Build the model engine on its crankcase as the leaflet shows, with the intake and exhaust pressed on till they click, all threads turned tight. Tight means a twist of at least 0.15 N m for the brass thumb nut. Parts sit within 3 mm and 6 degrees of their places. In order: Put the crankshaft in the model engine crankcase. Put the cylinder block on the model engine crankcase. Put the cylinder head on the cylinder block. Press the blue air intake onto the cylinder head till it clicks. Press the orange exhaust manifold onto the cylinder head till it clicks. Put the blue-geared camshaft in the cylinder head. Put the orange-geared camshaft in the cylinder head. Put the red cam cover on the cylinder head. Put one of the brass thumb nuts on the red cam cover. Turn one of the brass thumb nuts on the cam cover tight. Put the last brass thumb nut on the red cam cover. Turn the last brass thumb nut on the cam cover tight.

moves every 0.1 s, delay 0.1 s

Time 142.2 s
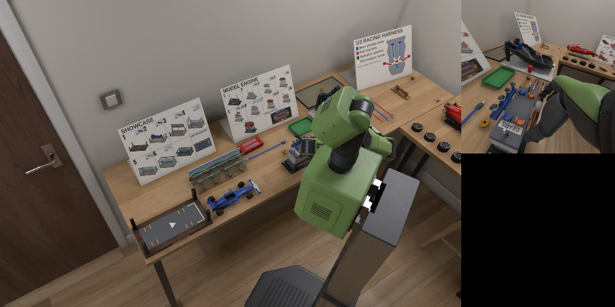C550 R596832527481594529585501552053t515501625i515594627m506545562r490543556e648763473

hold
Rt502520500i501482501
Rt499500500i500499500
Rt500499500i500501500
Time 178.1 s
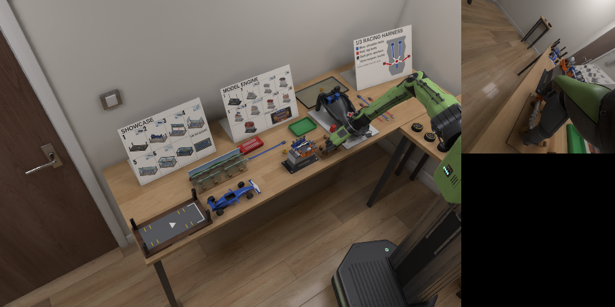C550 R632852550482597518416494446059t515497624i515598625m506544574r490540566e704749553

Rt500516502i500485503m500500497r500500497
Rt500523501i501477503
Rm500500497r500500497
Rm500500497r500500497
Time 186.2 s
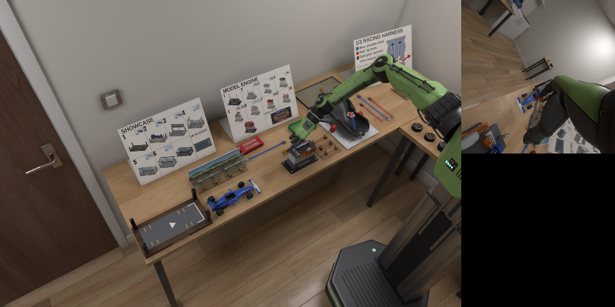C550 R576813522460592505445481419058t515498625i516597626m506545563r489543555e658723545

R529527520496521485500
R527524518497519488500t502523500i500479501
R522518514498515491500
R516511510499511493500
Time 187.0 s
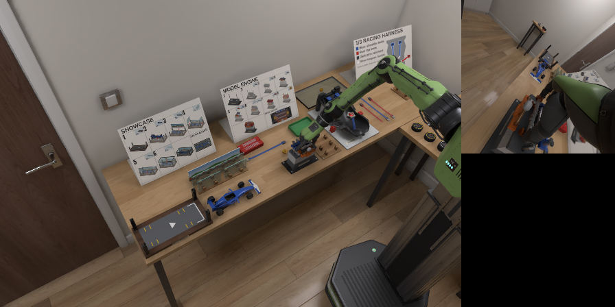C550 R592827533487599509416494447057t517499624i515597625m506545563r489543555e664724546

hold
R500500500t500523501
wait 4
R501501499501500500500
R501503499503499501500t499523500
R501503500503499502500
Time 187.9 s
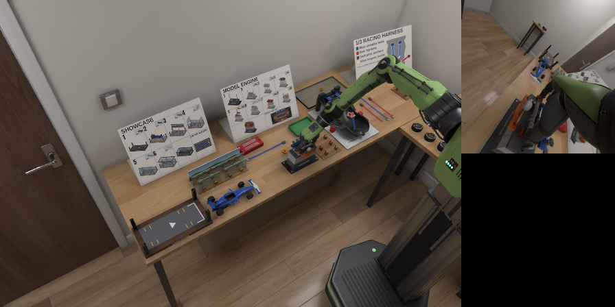C550 R592827533487599510416494446057t516499625i515597625m506545563r489543555e664724546

R501503499503500502500
R500503499503500501500
R500503499503500501500
R500503500502500502500
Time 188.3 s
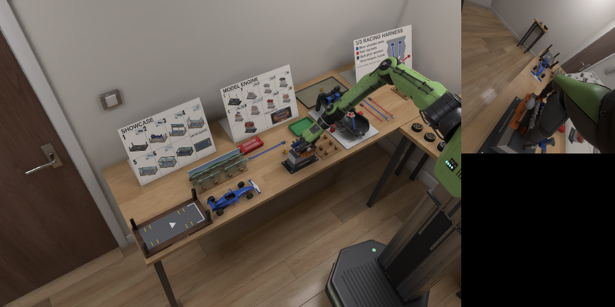C550 R593828533485598514416495445057t515499625i515597625m506545563r489543555e665726546

R501502499502500502500
R501502499502500502500
R501502499502500502500
R500503499503500501500
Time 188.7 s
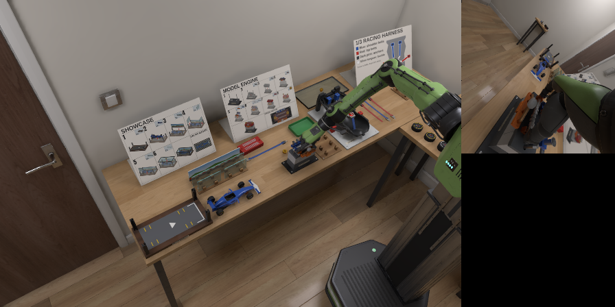C550 R593829533482597518417494445057t515499625i515597625m506545563r489543555e668729545

R500503499502500501500
R500502500501500501500
hold
hold
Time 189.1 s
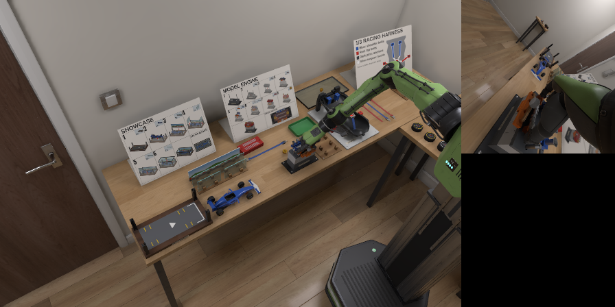C550 R593830533480596520417494445057t515499625i515597625m506545563r489543555e669731545

Rt501517501i501485502
Rt500506501i500495501
Rt500499500i500501500
Rt500498500i500502500
Rt500497500i500503500
Rt500496500i500503500
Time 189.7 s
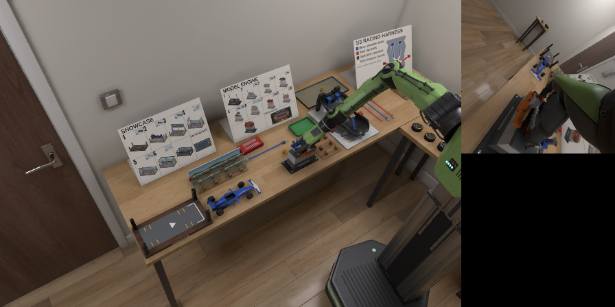C550 R593830533480596521417494445061t515496624i515600625m506545563r489543555e669731545

Rt500495500i500503500m500499505r500498505
Ri500501500m500498507r500499505
Rt500498499m500499509r501499505
Rt500499500m500500506r501499506
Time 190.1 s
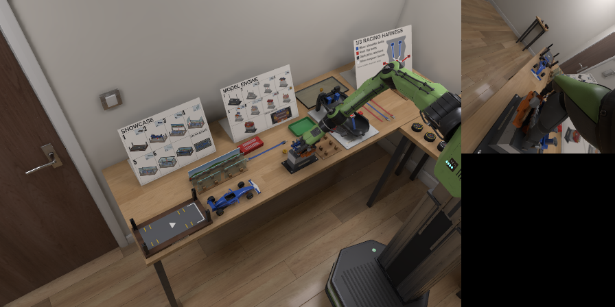C550 R593831533480596520417494445067t515491624i515603624m506543568r489541560e669731545

Rm500501504
Rr500499504
hold
R500499499m500500501
R500495499e499494500
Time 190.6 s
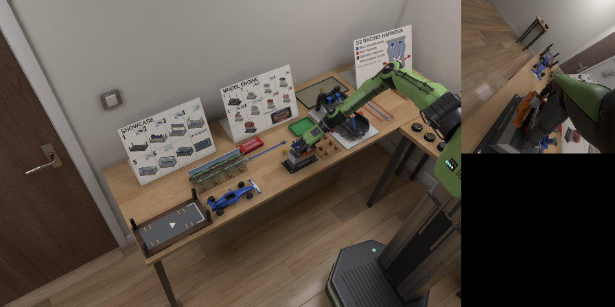C550 R593831533480596520417494445068t515491624i515603625m506544574r490540565e669731545

R500487500e500487500
R501480500e499479500
R501477500e500478500
R501481499e501482500
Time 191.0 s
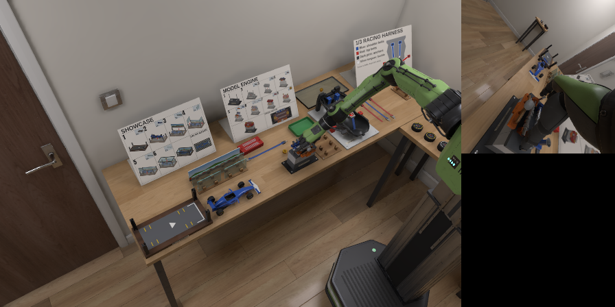C550 R593825533480596520417495445068t516491624i515603625m506544574r490540566e669726545

R501490500e501490500
R500497500
hold
hold
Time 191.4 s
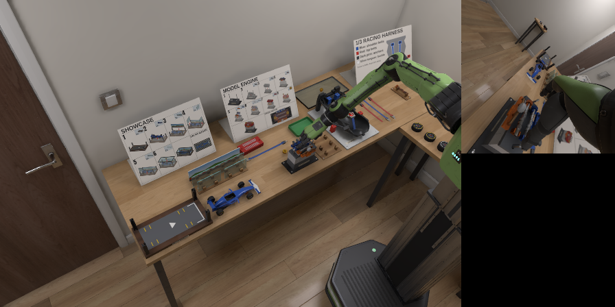C550 R593820533480596520417494445068t515491624i515603625m506544574r490540566e669721545

hold
R499498498
R490492494503497502500
R480484488506494503500
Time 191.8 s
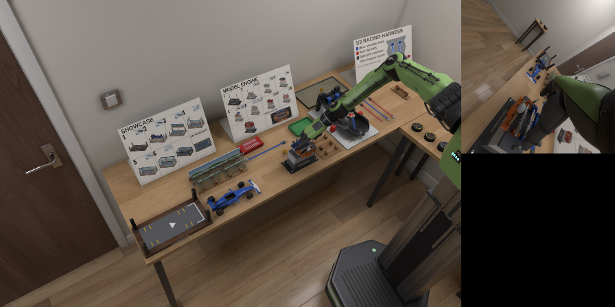C550 R593820533480596520417494445068t515491624i515603625m506544574r490540566e669720545

R470473481509491505500
R464465474512488506500
R463459469514486507500
R466456466515485508500
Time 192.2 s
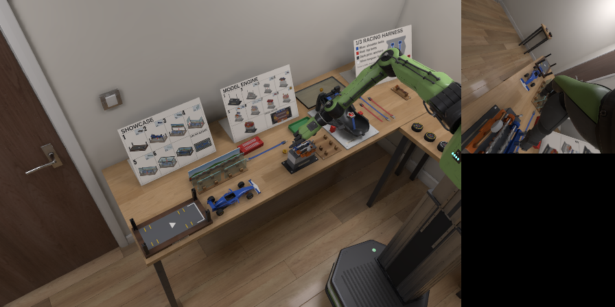C550 R580809526470591529425497434068t515491624i515603625m506544574r490540566e661714545

R470455465515485509500
R474454464515486509500
R479454464515486509500
R485459467514487508500
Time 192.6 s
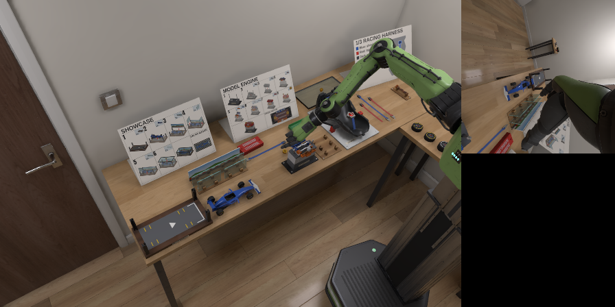C550 R566789511452578540441505419068t515491624i515603625m506544574r490540566e649702544

R492475480509492505500
R497491493
R500499500
hold
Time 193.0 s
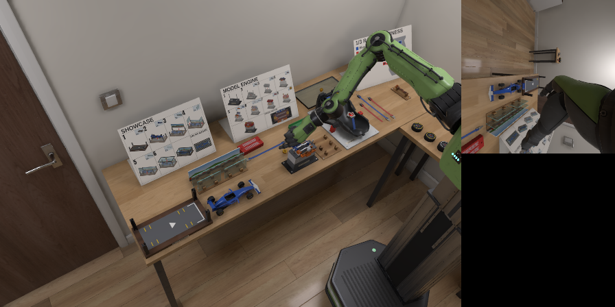C550 R562777502441568544451513414068t515491624i515603625m506544574r490540566e643694541

hold
B505500494
B513500483
B522499470
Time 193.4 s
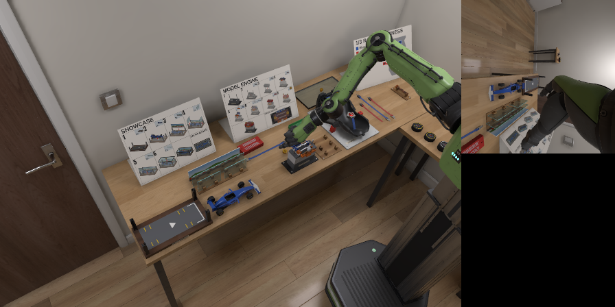C550 R562777503441568544450513414068t515491624i515603625m506544574r490540566e643694542

R497502501 B530499459
B537498451
B543498442
B549497434
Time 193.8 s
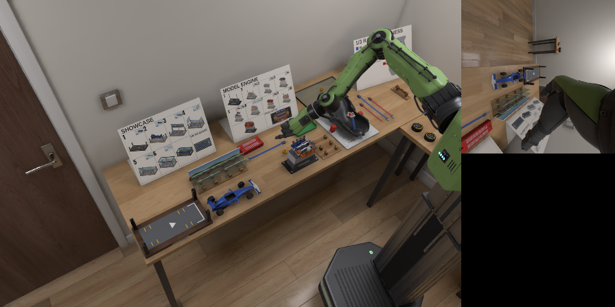C550 R560777517447568551440513421068t515491624i515603625m506544574r490540566e645695546

R500500500 B552497429
B554496425
R500501501500501500500 B555496424
B555496425
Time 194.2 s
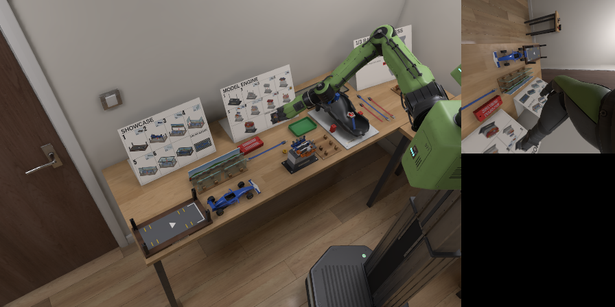C550 R560777542459568561425513435068t515491624i515603625m506544574r490540566e650695552

B552496429
B548497434
B543497442
B536498450
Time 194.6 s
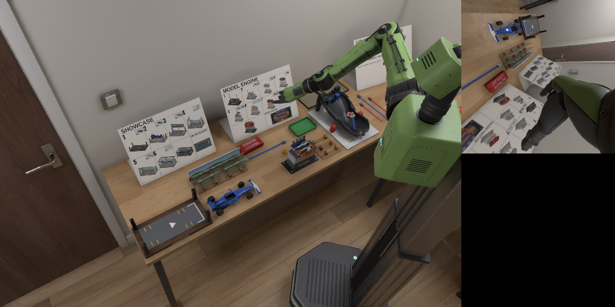C550 R566777567474568569412513454068t515491624i515603625m506544574r490540566e656695557

B528498461
R501499499 B520499473
R501498498 B512499484
R500498498500499500500 B507499497
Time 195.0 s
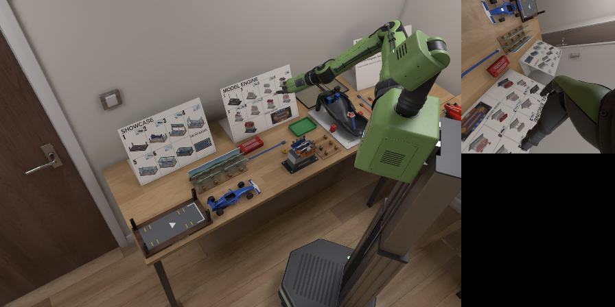C550 R571778581483568571407513465068t515491624i515603625m506544574r490540566e660695559

B514499513
B529500532
R495501501 B541501549
B545502555
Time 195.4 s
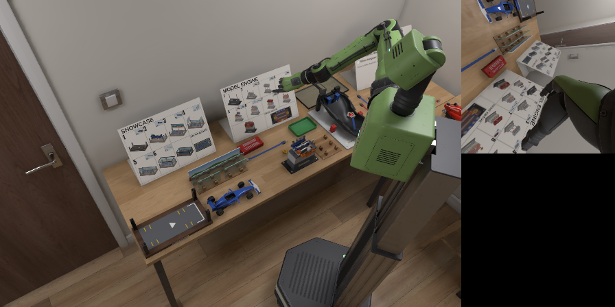C550 R563776581479568571408512462068t515491624i515603625m506544574r490540566e649695563

B540502550
B527501535
hold
R512495497
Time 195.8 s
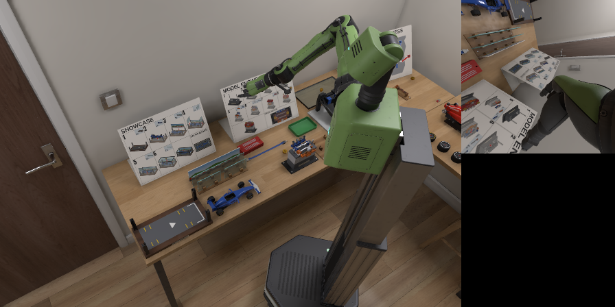C550 R523778576472568567414513450068t515491624i515603625m506544574r490540566e615694568

hold
hold
hold
R495502501
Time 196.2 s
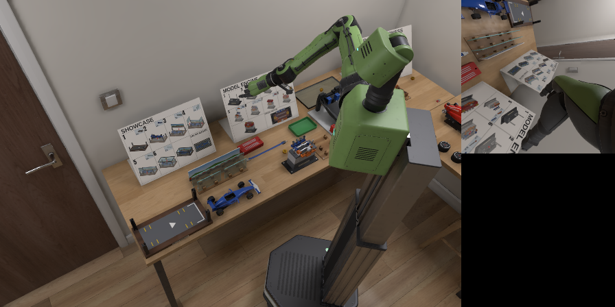C550 R526777574470568567414512450068t515491624i515603625m506544574r490540566e615694568

hold
hold
hold
hold
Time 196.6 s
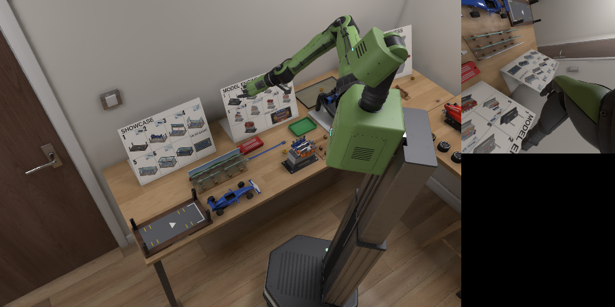C550 R525777575471568567414513450068t515491624i515603625m506544574r490540566e615694568

hold
Ri502500500m500500506
Rt500499500i505501500m499505525
Rt500498500i507503500m499529545
